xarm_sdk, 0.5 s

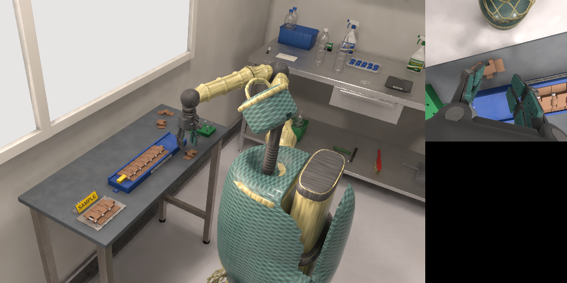R 520 -219 78, 1 0 -100, 49 87 1, 56. Base. Camera -268 1087 1100, 38 -75 -55, -86 -50 9
arm.set_servo_cartesian([520.3, -218.6, 78.4, 179.6, 0.5, 150.6])
arm.set_gripper_position(428)
base.move(0.0, 0.0, 0.0)

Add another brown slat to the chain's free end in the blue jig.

arm.set_servo_cartesian([512.4, -237.5, 58.6, 179.8, 0.3, 180.6])
